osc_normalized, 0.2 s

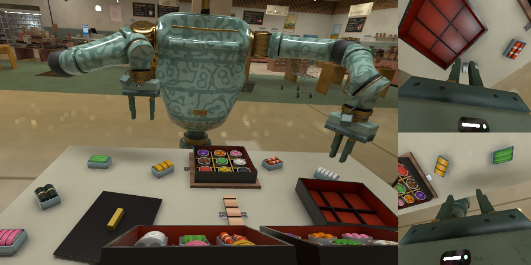R 328 -209 181, 1 1 -100, -8 -100 -1, 52. L 499 389 144, -1 0 -100, -90 -45 1, 19. Base. Camera 1019 -78 447, -90 8 -42, 6 100 7

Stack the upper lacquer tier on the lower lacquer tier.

[-0.043, -0.280, 0.092, -0.006, -0.002, -0.012, 0.06, 0.172, -0.007, -0.057, 0.000, -0.001, -0.239, 0.66, 0.000, 0.000, 0.000]
